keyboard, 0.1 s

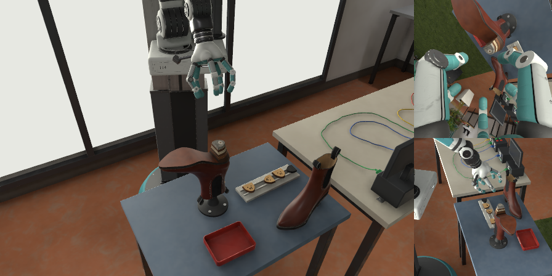R 17 488 864, 17 87 -47, 88 8 47, 90, tips 0 -53 147, 50 -16 147, 31 43 147, -31 43 147, -50 -16 147. Base. Camera 951, 0 62 79, 100 0 0

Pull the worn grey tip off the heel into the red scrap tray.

> f9 w1
